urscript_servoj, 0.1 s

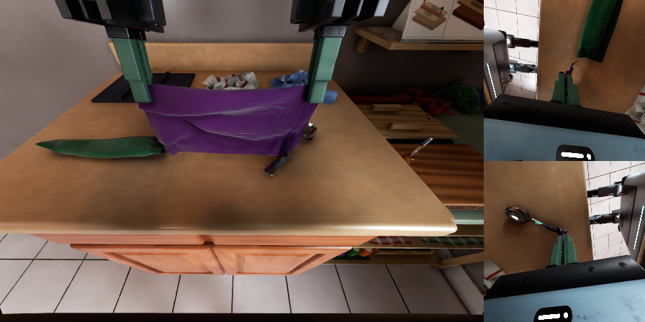R joints 154 23 -86 83 130 -113 -18, 461 -102 1051, -26 0 -96, -96 3 26, 2. L joints 155 27 -88 85 129 -115 -26, 466 145 1049, -26 4 -97, 97 -4 -26, 3. Torso joints 261. Base. Head 0 49. Camera 236 2 1159, 66 0 -75, 0 -100 0
servoj([2.6850, 0.4013, -1.4963, 1.4548, 2.2647, -1.9740, -0.3163]) # right
rq_move(250) # right
servoj([2.7099, 0.4777, -1.5432, 1.4848, 2.2453, -2.0098, -0.4503]) # left
rq_move(248) # left
set_torso([0.261])
set_base([0.000, 0.000, 0.0000])
set_head([0.0012, 0.8485])

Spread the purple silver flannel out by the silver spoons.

servoj([2.6846, 0.3995, -1.4965, 1.4522, 2.2648, -1.9741, -0.3167]) # right
rq_move(245) # right
servoj([2.7093, 0.4783, -1.5437, 1.4840, 2.2448, -2.0108, -0.4520]) # left
rq_move(244) # left
set_base([0.000, -0.001, 0.0000])
set_head([0.0027, 0.8480])
